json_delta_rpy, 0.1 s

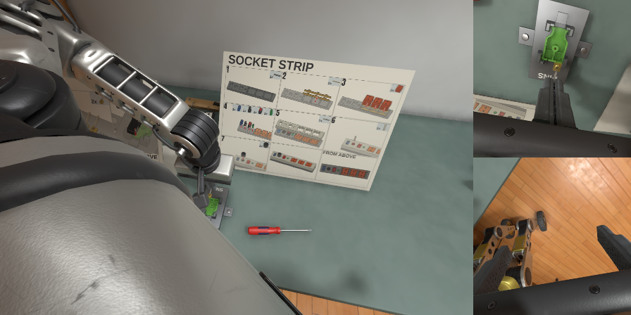R 270 -353 1141, 0 0 -100, 0 -100 0, 110. L 240 290 864, 12 8 -99, -56 83 0, 0. Base. Head 46 53. Camera 92 53 1330, 42 43 -80, 72 -70 0

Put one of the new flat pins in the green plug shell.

{"left": {"position": {"x": -0.1, "y": 0.5, "z": -4.6}}}
